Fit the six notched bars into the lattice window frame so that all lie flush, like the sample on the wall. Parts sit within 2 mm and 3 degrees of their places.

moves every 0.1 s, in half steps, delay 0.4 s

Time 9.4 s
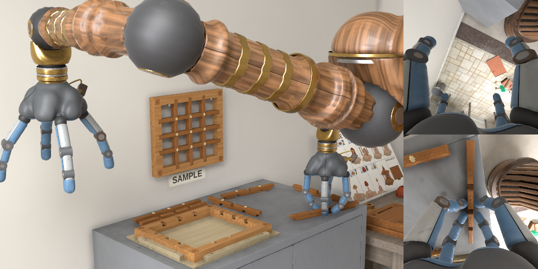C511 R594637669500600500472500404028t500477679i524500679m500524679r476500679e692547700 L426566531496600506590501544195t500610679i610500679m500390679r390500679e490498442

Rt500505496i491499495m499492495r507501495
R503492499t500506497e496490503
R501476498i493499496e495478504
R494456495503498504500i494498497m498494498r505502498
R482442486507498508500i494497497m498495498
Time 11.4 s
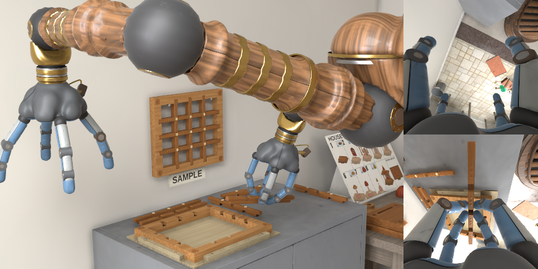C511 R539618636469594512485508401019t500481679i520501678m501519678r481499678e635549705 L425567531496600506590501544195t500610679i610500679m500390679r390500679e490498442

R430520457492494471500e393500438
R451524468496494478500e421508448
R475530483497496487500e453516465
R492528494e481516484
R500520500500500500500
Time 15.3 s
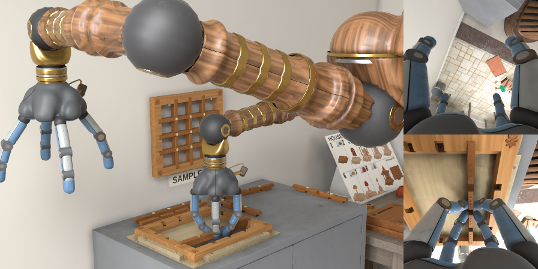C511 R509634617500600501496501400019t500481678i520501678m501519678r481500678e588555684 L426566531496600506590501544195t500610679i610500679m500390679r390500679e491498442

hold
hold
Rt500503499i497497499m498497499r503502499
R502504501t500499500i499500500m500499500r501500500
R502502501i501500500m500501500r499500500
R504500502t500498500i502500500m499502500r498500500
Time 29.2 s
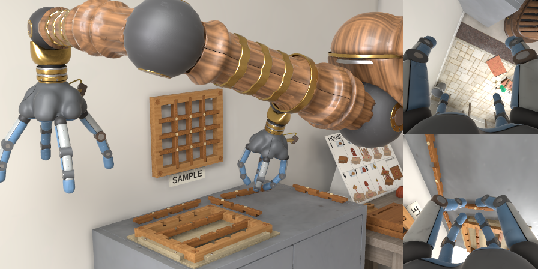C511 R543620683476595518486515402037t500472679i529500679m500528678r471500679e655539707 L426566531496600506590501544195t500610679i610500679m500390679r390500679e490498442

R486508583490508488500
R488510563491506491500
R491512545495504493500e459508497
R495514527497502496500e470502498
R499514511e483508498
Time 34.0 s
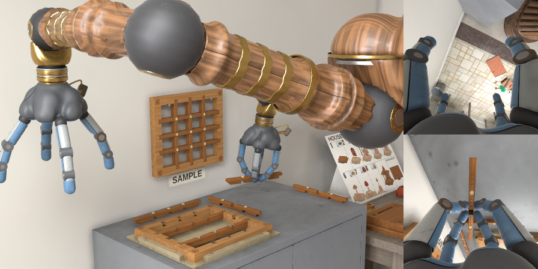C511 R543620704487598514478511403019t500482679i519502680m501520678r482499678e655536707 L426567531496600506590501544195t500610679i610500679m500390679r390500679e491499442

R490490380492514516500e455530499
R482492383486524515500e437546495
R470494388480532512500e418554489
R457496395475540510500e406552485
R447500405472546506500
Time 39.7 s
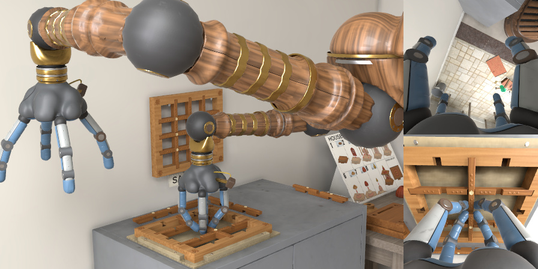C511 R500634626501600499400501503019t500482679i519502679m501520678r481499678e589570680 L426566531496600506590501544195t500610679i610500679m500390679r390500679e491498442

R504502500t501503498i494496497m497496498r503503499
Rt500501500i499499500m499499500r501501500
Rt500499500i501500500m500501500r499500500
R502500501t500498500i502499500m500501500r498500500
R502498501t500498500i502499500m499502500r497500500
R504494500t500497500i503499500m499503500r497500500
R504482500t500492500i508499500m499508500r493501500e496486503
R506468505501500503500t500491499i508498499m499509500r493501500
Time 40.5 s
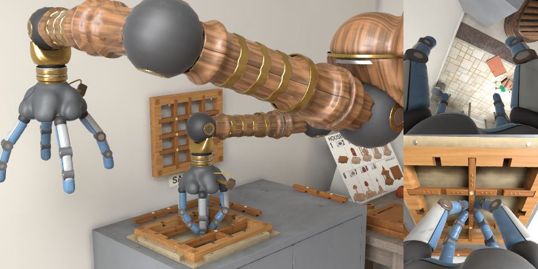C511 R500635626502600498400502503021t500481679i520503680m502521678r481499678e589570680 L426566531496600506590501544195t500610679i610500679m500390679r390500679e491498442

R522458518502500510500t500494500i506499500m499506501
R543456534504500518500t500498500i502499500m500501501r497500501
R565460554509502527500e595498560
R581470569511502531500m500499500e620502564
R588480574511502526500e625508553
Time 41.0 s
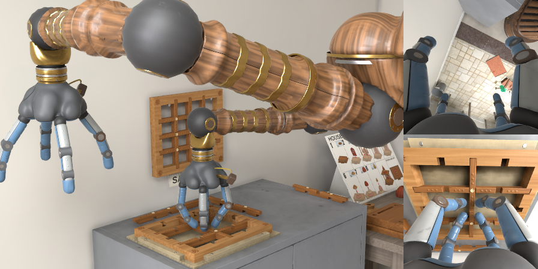C511 R501631627500600499400500503038t500472679i528501679m500529678r473500678e589568681 L425567531496600506590501544195t500610679i610500679m500390679r390500679e491498442

R587486572512502520500e622506543
R585490571512502515500e618500534
R585492571511502510500e617498526
R586492573511502505500e612492519
R585492575511502501500e607486515
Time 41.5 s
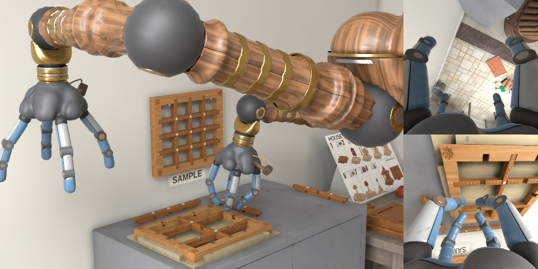C511 R520622644475596509403475503039t500471679i529500679m500529679r471500679e618568696 L426566531496600506590501544195t500610679i610500679m500390679r390500679e491498442

R585496575510502498500e602482507
R586496573507504495500e597478503
R586496573506504492500e593476498
R583498574504504488500e589474497
R583498574500504487500e581470492
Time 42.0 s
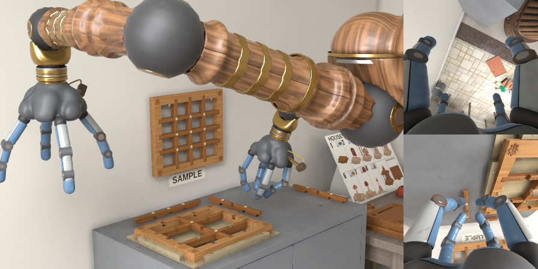C511 R543620664468593520406467501039t500471679i529500679m500529679r471500679e652567703 L426566531496600506590501544195t500610679i610500679m500390679r390500679e490498442

R582498576498502486500e578470488
R582500576495502484500e572470487
R582502576491504482500e563470487
R582502576487502482500e555472485
R580504575483502480500
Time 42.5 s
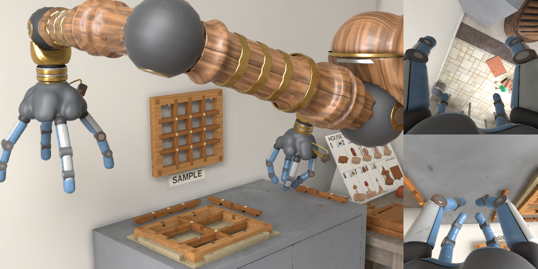C511 R567619685477594523403475503039t500471679i529500679m500529679r471500679e680560702 L426566531496600506590501544195t500610679i610500679m500390679r390500679e490498442

R571508563481502484500
R557510552480502485500
R542512540483502489500
R529516526488500492500
R516516513496500495500
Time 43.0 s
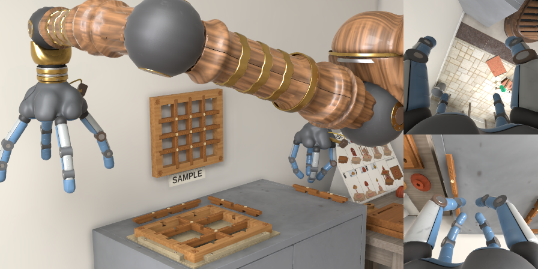C511 R590621706493599511401492506039t500471679i529500679m500529679r471500679e699553697 L426566531496600506590501544195t500610679i610500679m500390679r390500679e490498442

R505514503e496498503
R503508499e494496504
R503504499
hold
hold
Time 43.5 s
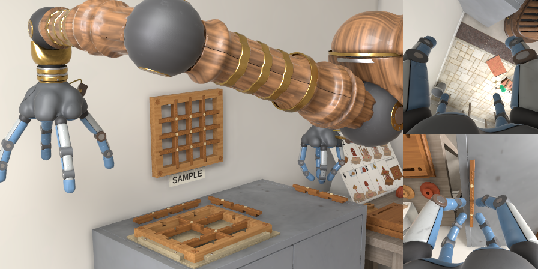C511 R599625713500600500400500507039t500471679i529500679m500529679r471500679e702553695 L426566531496600506590501544195t500610679i610500679m500390679r390500679e490498442

hold
R501506498
R501514498
R499522497
R496528498
R496528498
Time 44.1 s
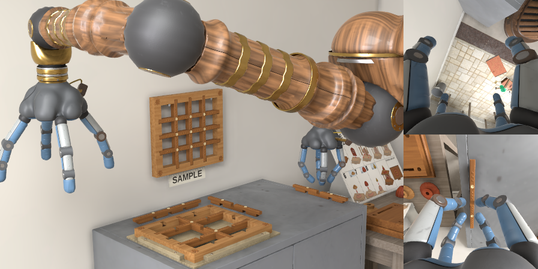C511 R599626713500600500400500507039t500471679i529500679m500529679r471500679e702553695 L426566531496600506590501544195t500610679i610500679m500390679r390500679e490498442

R501524498
R502518496
R501514498
R503510499
R503508499
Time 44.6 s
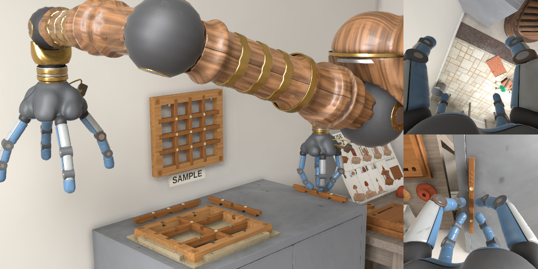C511 R598632713500600500400500507039t500471679i529500679m500529679r471500679e701557695 L426566531496600506590501544195t500610679i610500679m500390679r390500679e490498442

R501504498
R501502498
hold
hold
hold
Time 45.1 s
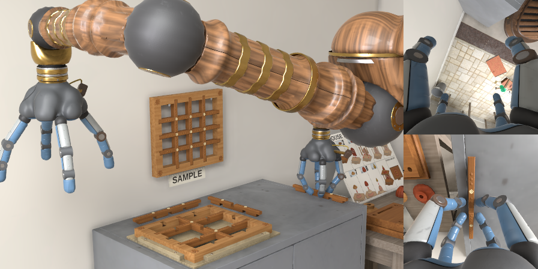C511 R598637713500600500400500507039t500471679i529500679m500529679r471500679e701559694 L426566531496600506590501544195t500610679i610500679m500390679r390500679e490498442

Rt500505500i495500500m500495500r505500500
hold
Rt500505500i494500500m500494500r506500500
Rt500506500i494500500m500494500r506500500
Rt500505500i494500500m500494500r506500500
Rt500506500i494500500m500494500r506500500
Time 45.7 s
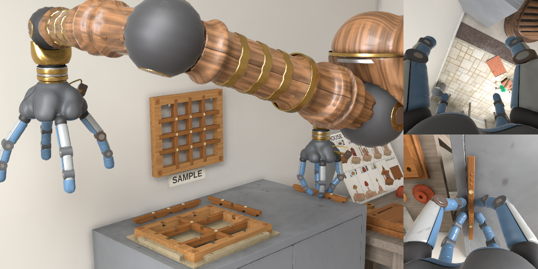C511 R598637713500600500400500507037t500472679i528500679m500528679r472500679e701560694 L426566531496600506590501544195t500610679i610500679m500390679r390500679e490498442

Rt500502499i497500499m500497499r502500499
Rt500504497i493499496m499493496r506501496
Rt500506496i491499494m499491494r508501495
Ri492498495m499492496
R503488499t500505498i494497497m498494497r507502497
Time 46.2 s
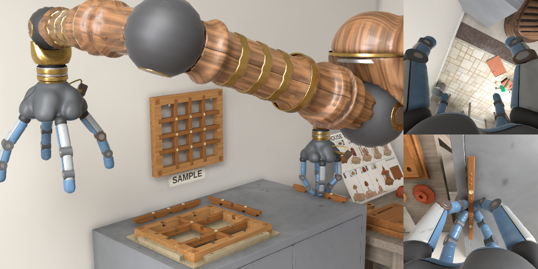C511 R598637713500600500400500507021t500480680i521501680m501521680r480499680e701559694 L426566531496600506590501544195t500610679i610500679m500390679r390500679e490498442

R501472498
R496454494502500501500e496476507
R488438485507500504500e495466509
R467432467513500509500e493472510
R444440442521498515500i493495496m497494497r506503496e480482512
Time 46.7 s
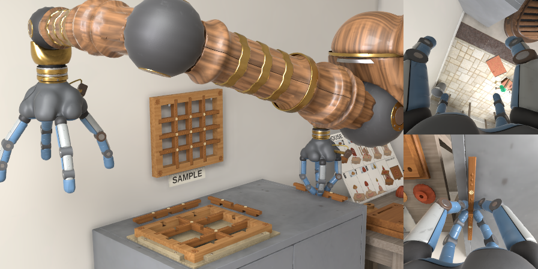C511 R598636713500600500400500507019t500481679i519502678m501519678r481498679e701559694 L426566531496600506590501544195t500610679i610500679m500390679r390500679e490498442

R428454427526498520500
R421466421523498521500
R418476419517498520500
R417484421511498519500e422522521
R417488421504498518500t500505497i494495497m496495497r507504497e414520519
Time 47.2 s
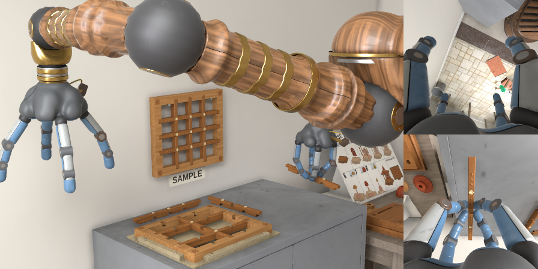C511 R588620704491599514401490506019t500481679i519501678m501519678r481498678e700552696 L426566531496600506590501544195t500610679i610500679m500390679r390500679e490498442

R417490421499498515500e404520516
R416492418496496512500e397526512
R417496421494496508500e388520508
R417498421489498503500e385516504
R415500420487498500500e378514496
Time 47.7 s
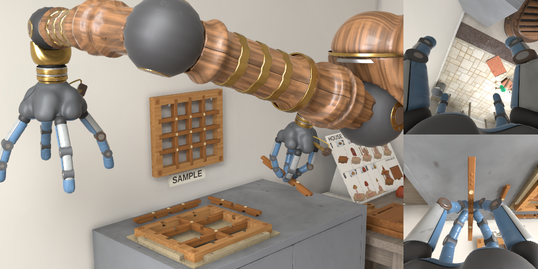C511 R563614683475593525404473503019t500481679i519501678m501519678r481499678e681556702 L426566531496600506590501544195t500610679i610500679m500390679r390500679e490498442

R414502422488496494500e372510490
R415506425486496488500e368506481
R413508424486498484500e362502472
R413514424485498477500e356498460
R423522431486498475500e369498453
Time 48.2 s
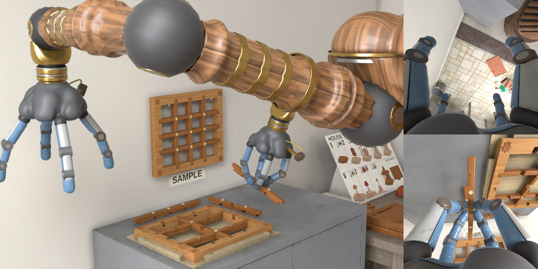C511 R539614660472595516404471503019t500481678i519501678m501519678r481499678e649561704 L426566531496600506590501544195t500610679i610500679m500390679r390500679e490498442

R441532445489500474500
R460536464492500480500
R481538484
R497534496498500499500
R503524499
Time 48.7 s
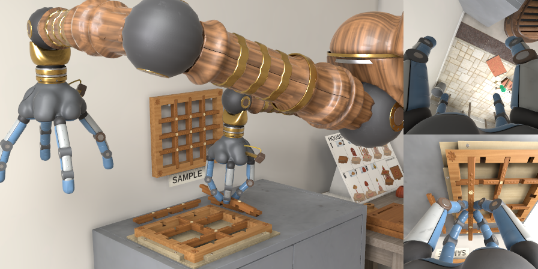C511 R515619640493600503400493504019t500481678i519501678m501519678r481499678e611561696 L425567531496600506590501544195t500610679i610500679m500390679r390500679e490498442

R503512499
R503506499
Rm495495498r507505497
hold
hold
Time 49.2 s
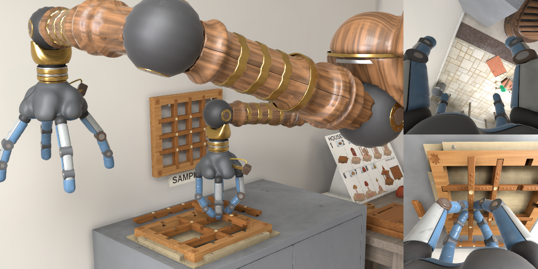C511 R511628636501600500400501504019t500481678i519501678m501519678r481499678e601565689 L426566531496600506590501544195t500610679i610500679m500390679r390500679e491498442

R504498502
hold
hold
R504498502
hold
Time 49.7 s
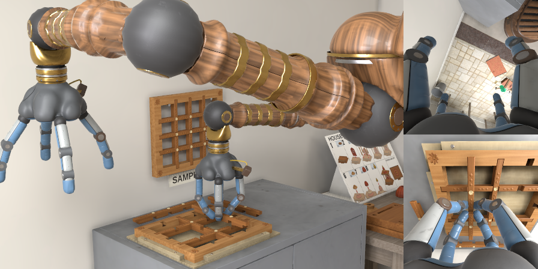C511 R511629636500600500400500504019t500481678i519501678m501519679r481500679e601566689 L426567531496600506590501544195t500610679i610500679m500390679r390500679e491498442

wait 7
R501502498498498499500m495493496
R499508497
R500510500496498498500
R502508501
R503508499
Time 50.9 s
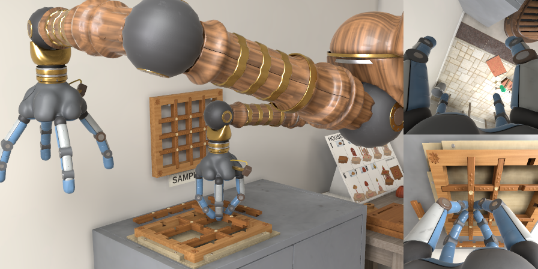C511 R511629636500600500400500504019t500481678i519501678m501519679r481500679e601566689 L426566531496600506590501544195t500610679i610500679m500390679r390500679e491498442

R504506500
R504504500500502500500
R504504500e495498497
R506504501500504500500e495498497
R506504501500506500500m495494497e498500499
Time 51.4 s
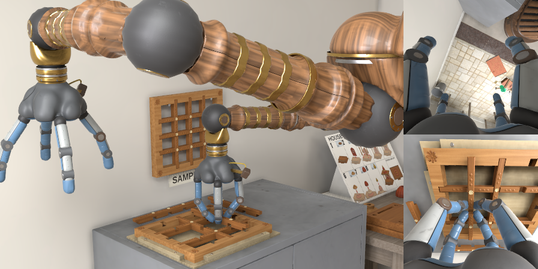C511 R511631636501600498400502503019t500481678i519501678m501519678r481499679e601567689 L426566531496600506590501544195t500610679i610500679m500390679r390500679e491498442

R506502501502504501500e498500499
R504502502504500502500
R504502502504496505500
R502502501504496505500
R501502498503498504500
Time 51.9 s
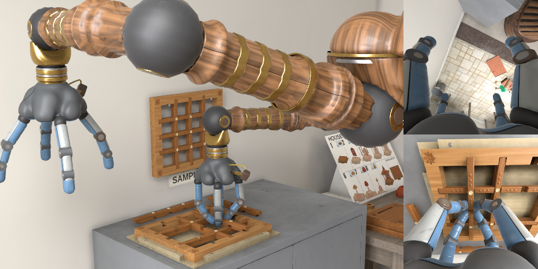C511 R511632636502600498400502506019t500481678i519501678m501519678r481500679e601567689 L425567531496600506590501544195t500610679i610500679m500390679r390500679e491498442

hold
R499502497
hold
R501500498
R503500499
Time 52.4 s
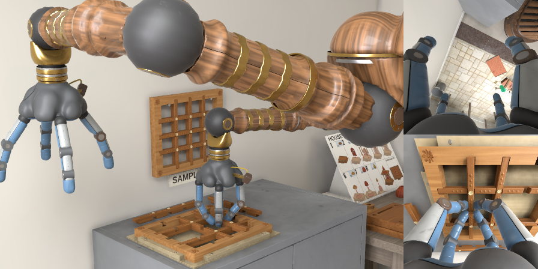C511 R511633636499600501400499504019t500481678i519501678m501519678r481500679e602567689 L426566531496600506590501544195t500610679i610500679m500390679r390500679e491498442

R504504500
R504508500498500499500i495495498m496495498r506504497
Rt500504498i496496498m496496498r505503497
hold
hold
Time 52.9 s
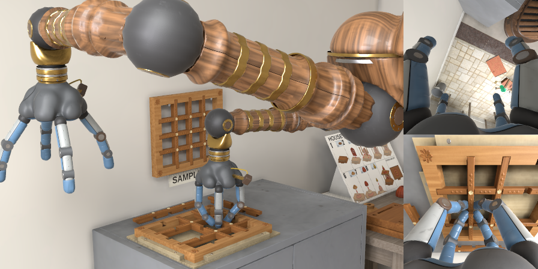C511 R511634636499600501400499504019t500481678i519501678m501519678r481499679e601567689 L426566531496600506590501544195t500610679i610500679m500390679r390500679e491498442

R502500501t500502499i497497499m498497499r503502499
R502502501t500501500i500499500m500499500r501500500
Rt500499500i501500500m500501500r499500500
R504500500t500498500i502500500m499502500r498500500
R504498500t500498500i502500500m499503500r497501500
R502494501t500497500i503499500m499503500r497501500
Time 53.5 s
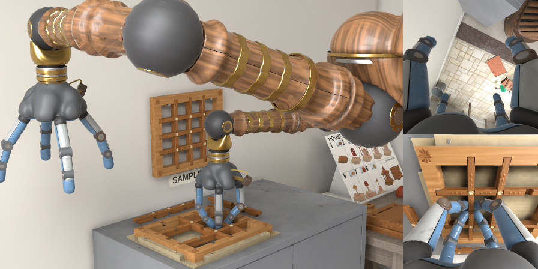C511 R511635636499600500400499504019t500481678i519501678m501519678r481499678e602568689 L426566531496600506590501544195t500610679i610500679m500390679r390500679e491498442

R502482501t500493500i507499500m499507500r493501500
R505468503501500503500i507499500r493500500
R509452514504500509500i505499500
R515444532507498517500
R524452562510498525500m499501500r499500500e571480541
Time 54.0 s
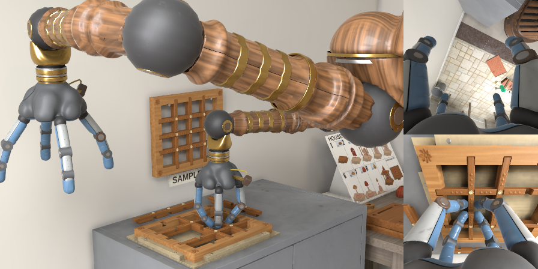C511 R511635636499600500400499504026t500477679i522502679m501523679r478499679e602568689 L425567531496600506590501544195t500610679i610500679m500390679r390500679e490498442

R530462585510500528500e595482547
R533474598510500521500
R531486601509498509500
R528494602503498495500
R527500600496500482500e529478513
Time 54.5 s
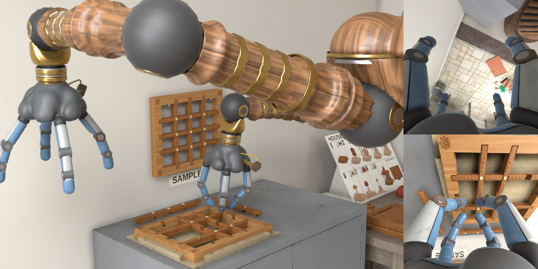C511 R513623644487599506401486503037t500472679i528501679m501528679r472499679e611563695 L425567531496600506590501544195t500610679i610500679m500390679r390500679e491498442

R523506586490500477500e504474506
R516510569488500476500
R514514548489500478500
R510518528492500485500
R505518512497500492500
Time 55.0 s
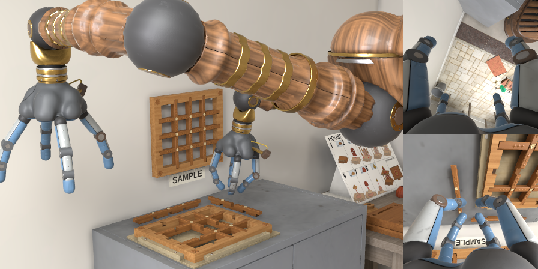C511 R521620672483598509401483501037t500472679i528500679m500528679r472499678e630559702 L426566531496600506590501544195t500610679i610500679m500390679r390500679e490498442

R503516504
R504510502
hold
hold
R503500499
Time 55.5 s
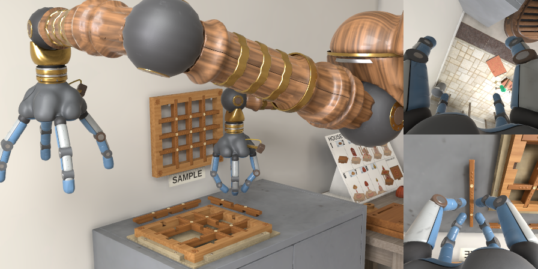C511 R525625683500600500400500501037t500472679i528500679m500528679r471499678e628558702 L425566531496600506590501544195t500610679i610500679m500390679r390500679e491498442

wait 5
R503498499
hold
hold
hold
R503506499
R503516499
